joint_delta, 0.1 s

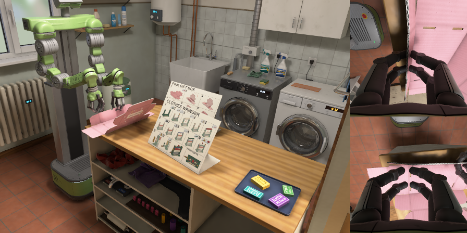R joints -7 -19 75 58 67 -148 -17, 478 -119 952, 1 11 -99, 4 99 11, 8, tips 19 -14 143, 18 9 142, -18 9 143, -18 -9 143. L joints -15 -8 36 90 60 -138 -112, 477 58 902, 14 -16 -98, 99 -4 15, 0, tips 18 8 143, 18 -4 142, -18 -6 142, -18 6 142. Torso joints 746. Base. Camera 1943 -1141 1739, -56 71 -43, 78 63 4

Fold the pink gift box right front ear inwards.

R513451520529513498494509t500498504i500505504m500505504r500495504 L499503495495497503498500t500478486i500531478m500532478r500468478
